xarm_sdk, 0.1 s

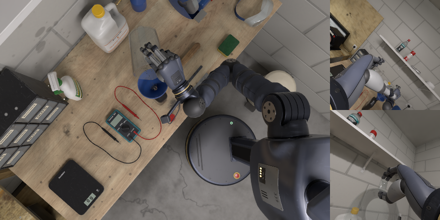R 465 -432 454, 61 -74 -28, 4 -33 94, 39, tips 14 19 124, 24 73 126, 6 74 125, -10 43 55, -22 42 51. L 359 53 689, 6 -99 -8, -100 -6 -7, 96, tips 15 12 123, 21 -106 124, 4 -106 125, -13 -107 122, -28 -104 102. Camera 436 -205 1198, -2 -7 -100, -100 8 1
right.set_servo_cartesian([464.5, -431.9, 453.6, 106.7, -9.6, 36.9])
right.set_gripper_position(349)
right.move_thumb(14.2, 19.3, 124.1)
right.move_index(24.3, 72.8, 125.8)
right.move_middle(6.3, 74.5, 125.2)
right.move_ring(-10.4, 43.4, 55.4)
right.move_little(-22.1, 42.3, 50.7)
left.set_servo_cartesian([359.2, 52.7, 689.5, -138.8, -83.8, -127.8])
left.set_gripper_position(850)
left.move_thumb(15.0, 12.0, 123.1)
left.move_index(21.1, -105.6, 124.2)
left.move_middle(4.0, -106.2, 125.3)
left.move_ring(-12.6, -106.9, 121.5)
left.move_little(-28.1, -104.4, 102.2)

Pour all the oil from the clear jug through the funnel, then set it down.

right.set_servo_cartesian([468.5, -456.7, 448.3, 115.6, -14.1, 35.1])
right.set_gripper_position(218)
right.move_thumb(17.0, 52.4, 114.1)
right.move_index(22.5, 57.1, 122.2)
right.move_middle(6.0, 57.9, 119.2)
right.move_ring(-10.6, 43.7, 55.2)
right.move_little(-21.6, 41.7, 51.0)
left.set_servo_cartesian([359.1, 52.6, 689.6, -138.7, -83.8, -127.9])
